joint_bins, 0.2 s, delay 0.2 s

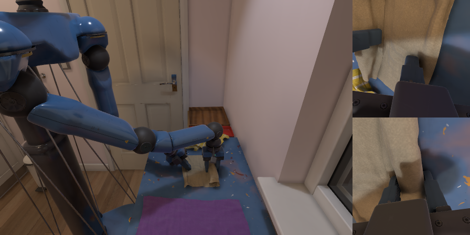R joints -28 44 42 0 -86 -66, 599 66 836, 0 0 -100, 100 8 0, 41. L joints -29 -7 108 -19 -72 -56, 484 76 836, 58 5 -82, -81 -6 -58, 0. Torso joints 691. Base. Camera 494 -612 1504, -7 87 -48, 100 6 -5

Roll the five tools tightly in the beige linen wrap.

128 128 128 128 128 128 108 128 128 128 128 128 128 0 128 128 128 128
